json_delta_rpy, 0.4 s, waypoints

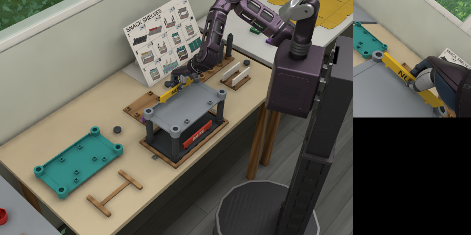R 465 58 238, 7 15 -99, 97 -24 3, 3, tips 13 32 104, 17 49 105, 3 47 105, -11 44 102, -23 44 92. Base. Camera 29 1295 1405, 23 -66 -71, -94 -34 1

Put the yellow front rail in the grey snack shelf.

{"arm": {"position": {"x": -86.1, "y": 26.5, "z": -5.8}, "rotation": {"roll": -0.4, "pitch": -0.5, "yaw": 1.2}, "grip": 0.00, "thumb": {"thumb_x": -1.9, "thumb_y": 11.0, "thumb_z": -4.0}, "index": {"index_x": 0.2, "index_y": -5.9, "index_z": -2.0}, "middle": {"middle_x": 0.2, "middle_y": -2.7, "middle_z": -1.5}, "ring": {"ring_x": 0.1, "ring_y": -1.6, "ring_z": -0.6}, "little": {"little_x": 0.0, "little_y": 0.2, "little_z": -0.1}}}
